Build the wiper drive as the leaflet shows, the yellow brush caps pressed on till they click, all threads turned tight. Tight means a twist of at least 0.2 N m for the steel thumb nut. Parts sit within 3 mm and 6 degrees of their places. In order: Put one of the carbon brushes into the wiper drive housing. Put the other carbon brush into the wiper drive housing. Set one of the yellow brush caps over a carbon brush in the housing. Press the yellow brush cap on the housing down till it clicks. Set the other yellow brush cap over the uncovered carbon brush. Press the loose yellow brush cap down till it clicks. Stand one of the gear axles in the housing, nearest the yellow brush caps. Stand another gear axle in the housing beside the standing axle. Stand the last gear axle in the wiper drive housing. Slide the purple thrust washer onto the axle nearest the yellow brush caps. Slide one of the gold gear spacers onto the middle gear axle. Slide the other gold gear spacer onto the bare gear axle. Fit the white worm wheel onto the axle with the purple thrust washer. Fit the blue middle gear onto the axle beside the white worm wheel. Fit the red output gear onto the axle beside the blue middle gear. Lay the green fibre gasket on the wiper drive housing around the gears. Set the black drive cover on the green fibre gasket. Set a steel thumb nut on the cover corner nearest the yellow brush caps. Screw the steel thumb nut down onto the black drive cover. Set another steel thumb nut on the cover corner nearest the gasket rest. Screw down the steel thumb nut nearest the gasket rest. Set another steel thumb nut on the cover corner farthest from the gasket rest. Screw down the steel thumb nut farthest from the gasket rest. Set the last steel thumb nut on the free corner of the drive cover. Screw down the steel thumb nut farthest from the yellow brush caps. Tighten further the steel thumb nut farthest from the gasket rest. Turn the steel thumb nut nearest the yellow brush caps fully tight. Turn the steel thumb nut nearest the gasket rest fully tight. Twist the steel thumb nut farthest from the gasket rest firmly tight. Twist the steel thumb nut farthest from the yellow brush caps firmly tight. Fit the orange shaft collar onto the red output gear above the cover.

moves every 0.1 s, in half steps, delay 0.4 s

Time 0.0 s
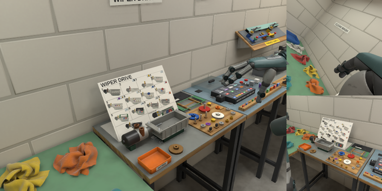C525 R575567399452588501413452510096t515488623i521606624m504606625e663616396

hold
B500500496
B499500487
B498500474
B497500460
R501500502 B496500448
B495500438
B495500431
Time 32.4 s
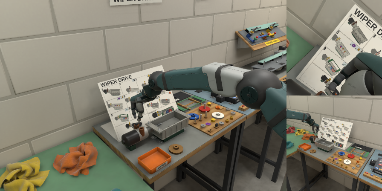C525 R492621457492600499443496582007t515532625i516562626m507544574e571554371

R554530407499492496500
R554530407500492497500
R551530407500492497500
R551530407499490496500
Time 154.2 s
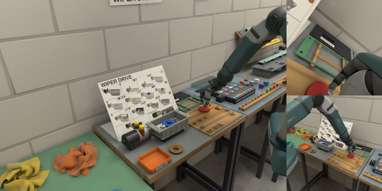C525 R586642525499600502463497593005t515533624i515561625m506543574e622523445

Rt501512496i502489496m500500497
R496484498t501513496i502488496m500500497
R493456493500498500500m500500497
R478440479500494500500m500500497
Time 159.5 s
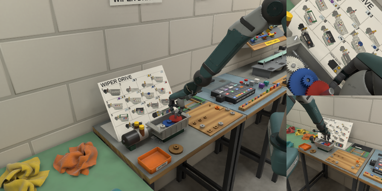C525 R538630480497600502428497569008t515531624i515564625m507543568e604511422

R520468498499502498500m499500502
Rm499500502
Rm500500502
hold
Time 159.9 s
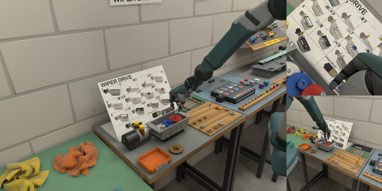C525 R538623480497600503428496569008t515530624i515564625m507543570e607507419

hold
Rt500492502i499510501m499501505
Rt498471502i499533498m498513525
Rt498452495i502551490m497547541
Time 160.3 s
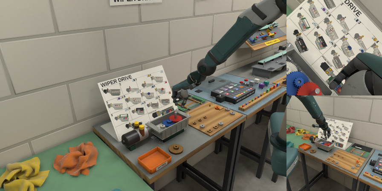C525 R541618479498600502429498570008t515530624i515564625m506543573e610504417

Rt500447484i502551482m497577529
Rt499461482i505531486m498574508
Rt501479485i505517489m501545492
Rt501492492i504507495
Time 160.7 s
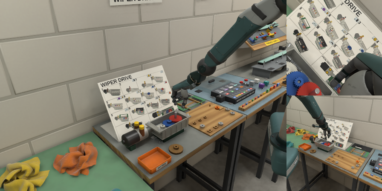C525 R541618480498600502429498570025t515521626i514576626m506545582e610504417

Rt501497496
hold
B508500497
B521500493
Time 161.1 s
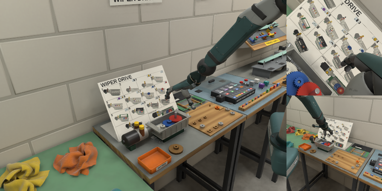C525 R541618480498600502429498570096t514469612i518625611m503622613e610504417

B536500487
B547499483
B556499479
B561499479
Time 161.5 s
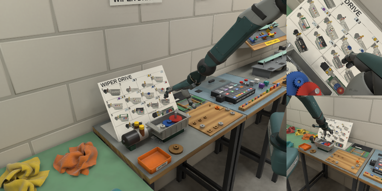C525 R542618480498600502429498570096t515464606i521630607m504630608e610504418

B563499479
B559499478
B552499481
B541499485
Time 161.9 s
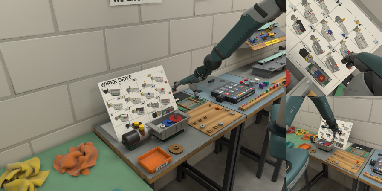C525 R556618501499600502432498574096t515464606i521630607m504630608e621504436

B527500491
B512500496
hold
hold
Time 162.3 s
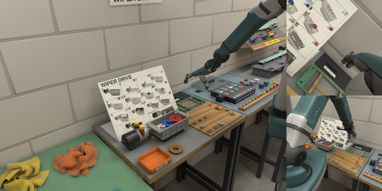C525 R576618529498600502437498578096t515464606i521630607m504630608e637504459

hold
hold
hold
hold
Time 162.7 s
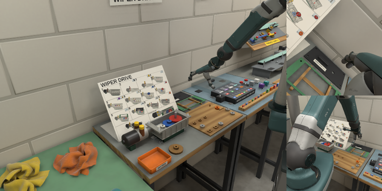C525 R581618536499600502438498579096t515464606i521630607m504630608e641504465

hold
hold
R490524514t500507507i500489509m500489509
R478550528t500512510i500488510m500488510
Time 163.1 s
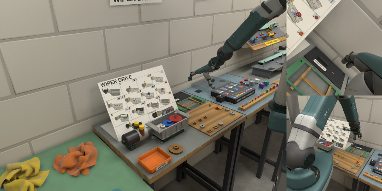C525 R582618536499600502438498579096t515464606i521630607m504630608e641504465

R470572541i500488510m500489510
R467576546t500508506i500488508m500489508
R468578545t501505503i500490506m500489507
R467576543t500504502m500494503
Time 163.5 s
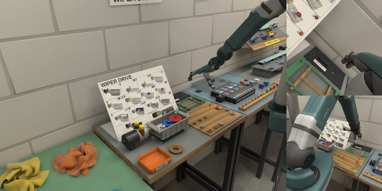C525 R581619537499600502438497579096t515465607i521628609m504628610e641505466

R472568540t500504502i500496502m500496502
R476554532t500505503m500498501
R488530518t500503502i500498501
R495510506t500500499i500495502m500497501
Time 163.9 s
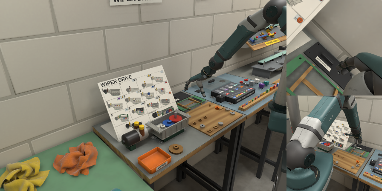C525 R575633544499600502438498579096t515476617i521614620m504615621e633519476

Rt500503501i501500500m500499500
Rt500505501i500499500m500499500
R502502499t500509503i500497501m500498500
R500510500
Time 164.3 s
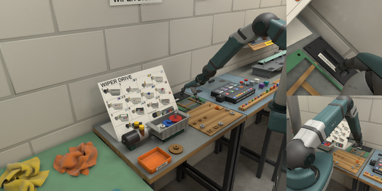C525 R569646552499600501438498579096t515483620i521608623m504609624e629531482

R498518501t500502501i500498500m500499500
R498520501t500495500i500504499m500503500
R498518501m500503500
R500512500
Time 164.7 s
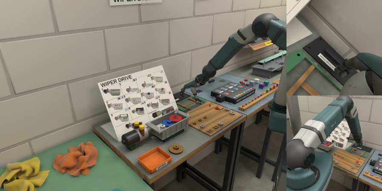C525 R569646552499600502438498579096t515488622i521605624m504607624e629532482

R500506500
R500506500
R500510500t500506502i500494502m500494501
R500508500
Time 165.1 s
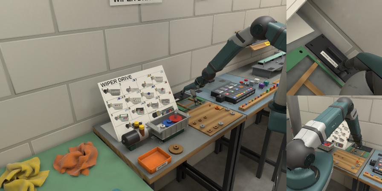C525 R569650552499600502438498579096t515486622i521607624m504608625e628534483

hold
R500500500t500501500i500497501m499500500
hold
hold
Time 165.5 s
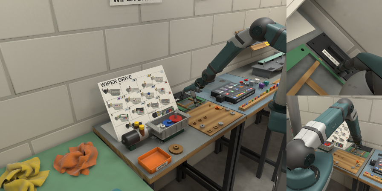C525 R569652552499600502438498579096t515486622i521606624m504607625e627536483

hold
Rm501500500
hold
hold
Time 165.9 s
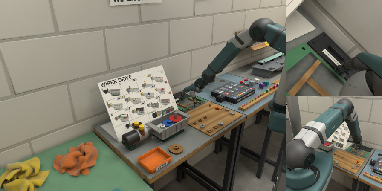C525 R569652553499600502438498579096t515489623i521603625m504604625e627536484

R500484500
R500468500
R500456500t500505502i500496500m500497500
R502458499t500503501i500500499m500498500
R502472499i500501500
hold
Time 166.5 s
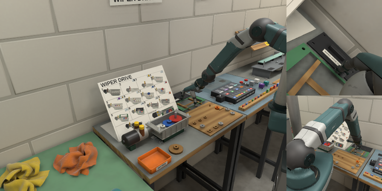C525 R569652553499600502438498579096t515488623i521602625m504604625e627536483

hold
hold
Rt500494498i500506498m500507499
hold
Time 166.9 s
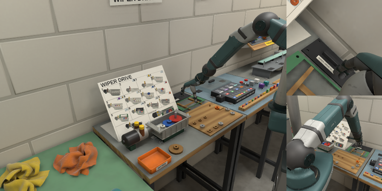C525 R569644552499600502438497579095t515492624i521601625m504602625e629530481

Rm500505499
Ri500502499
hold
hold
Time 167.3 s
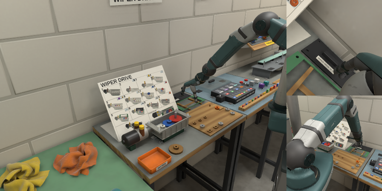C525 R569644552499600502438498579096t515489623i521604625m504605625e629530481

hold
hold
R500504500
R498522501
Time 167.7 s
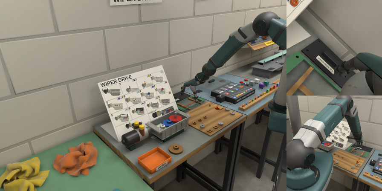C525 R569644552499600502438498579096t515486622i521605625m504608624e629530481

R497538502500498500500
R498544501
R500536500
R502520499500500500500
hold
